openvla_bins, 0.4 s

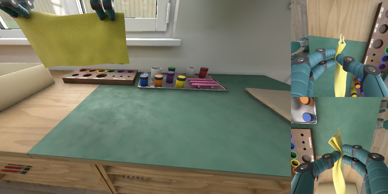R -83 -188 215, 1 83 55, 1 55 -83, 0, tips 0 -6 141, 12 12 146, -12 11 145. L -268 -189 212, 0 84 55, 1 -55 84, 0, tips 0 2 141, 12 -14 144, -12 -12 145. Base. Head 0 33. Camera 215, 0 -84 -55

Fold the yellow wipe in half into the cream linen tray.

128 128 128 128 128 128 0 128 128 128 128 128 128 128 128 128 128 128 128 128 128 128 0 128 128 128 128 128 128 128 128 128 131 185 128 128 128
